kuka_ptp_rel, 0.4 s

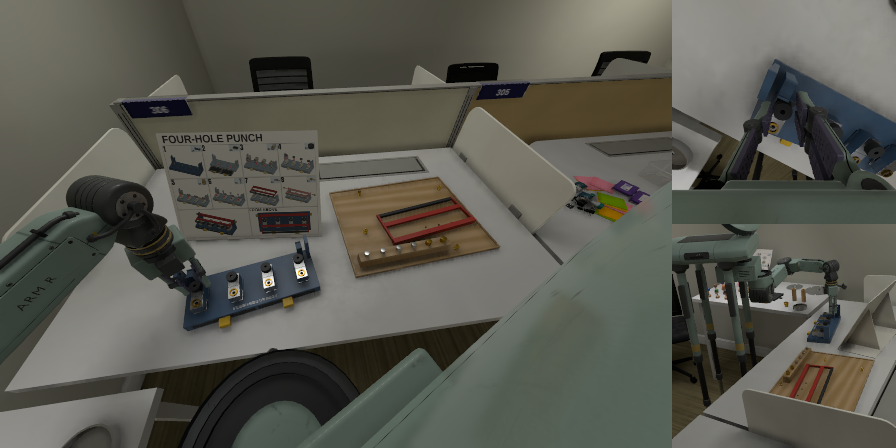R joints -78 96 78 125 -101 -97 120, 599 105 75, 0 1 -100, 21 -98 -1, 29. Torso joints 562. Base. Head -32 48. Camera 223 -42 540, 57 -36 -74, -53 -85 0

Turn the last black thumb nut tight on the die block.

PTP_REL {A1 0.04, A2 0.01, A3 0.00, A4 0.01, A5 0.01, A6 -0.01, A7 -0.05}
GRIP(13.6)
